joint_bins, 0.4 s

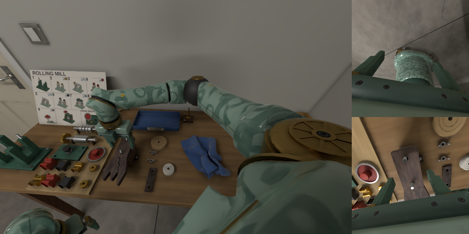R joints 84 31 -84 92 -136 109 -104, 508 -144 932, 0 0 -100, -77 -64 0, 72. L joints 13 -6 -16 105 56 -148 75, 391 128 779, 0 0 -100, 0 -100 0, 110. Torso joints 331. Base. Head -46 42. Camera 127 -60 1374, 52 -53 -67, -72 -70 0

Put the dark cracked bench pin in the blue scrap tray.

119 126 126 123 125 117 131 168 128 128 128 128 128 128 128 255 128 128 128 128 128 128
